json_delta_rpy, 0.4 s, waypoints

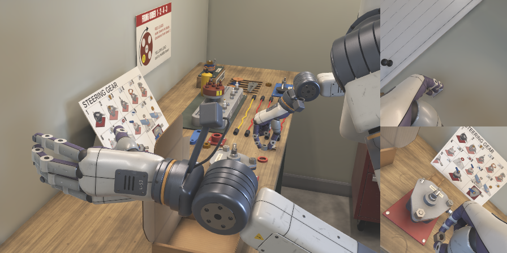R 418 -323 128, 0 -1 -100, 95 32 0, 6, tips 15 31 124, 16 60 125, 7 45 63, -10 42 56, -22 42 51. L 400 466 458, 91 -40 3, -40 -91 -9, 96, tips 15 12 123, 21 -106 124, 4 -106 125, -13 -107 122, -28 -104 102. Base. Camera -20 886 725, 46 -79 -39, -86 -51 2

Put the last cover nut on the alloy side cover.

{"right": {"position": {"x": -25.1, "y": 61.6, "z": 21.6}, "rotation": {"roll": 0.1, "pitch": 0.2, "yaw": 10.9}, "grip": 0.00, "thumb": {"thumb_x": 3.0, "thumb_y": 15.0, "thumb_z": -4.0}, "index": {"index_x": 1.8, "index_y": -13.3, "index_z": -4.8}, "middle": {"middle_x": 0.0, "middle_y": 0.0, "middle_z": -0.1}, "ring": {"ring_x": -0.1, "ring_y": 0.2, "ring_z": -0.2}, "little": {"little_x": 0.4, "little_y": 0.0, "little_z": -0.1}}, "left": {"position": {"x": 0.0, "y": 0.2, "z": 0.0}}, "base": {"forward": -0.3, "left": 0.0, "turn_left": 0.0}}
